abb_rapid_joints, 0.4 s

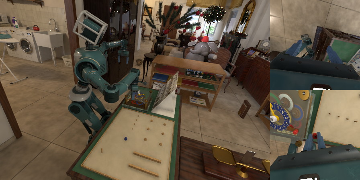R joints 80 57 -77 122 -92 97 59, 382 -219 138, 0 0 -100, 10 -100 0, 16. L joints 142 88 -119 128 -74 107 110, 299 360 240, 0 0 -100, 92 -38 0, 86. Torso joints 365. Base. Camera 281 -1164 714, 10 88 -47, 99 -7 9
T_ROB_R: MoveAbsJ [80.1,56.8,-77.5,121.7,-92.4,96.6,58.6], vmax, fine, tool0;
T_ROB_R: g_MoveTo 15.8;
T_ROB_L: MoveAbsJ [142.1,88.2,-119.1,128.4,-73.9,106.8,109.8], vmax, fine, tool0;
T_ROB_L: g_MoveTo 86.0;
Set_torso [365.5];
Set_base [0.0,0.0,0.0];

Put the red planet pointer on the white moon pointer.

T_ROB_R: MoveAbsJ [84.0,38.5,-76.9,108.6,-91.3,100.7,78.5], vmax, fine, tool0;
T_ROB_R: g_MoveTo 0.0;
